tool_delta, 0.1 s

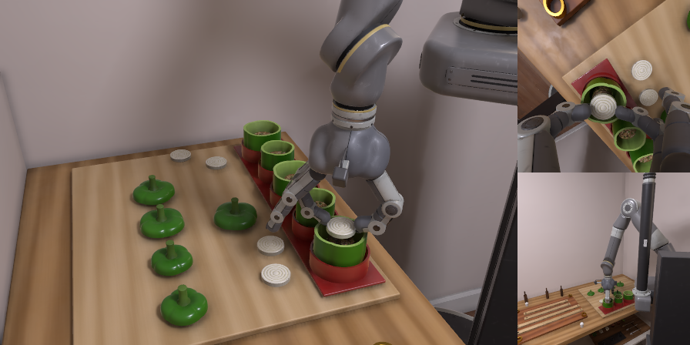R 125 472 656, -2 100 1, -94 -2 33, 36, tips 0 -32 158, 30 100 174, 0 28 160, -30 101 173. Base. Camera 569, 0 50 87, 100 1 0

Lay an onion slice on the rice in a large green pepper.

R500499503500500500485t500503499i500500500m500495498r500500500 B500500500
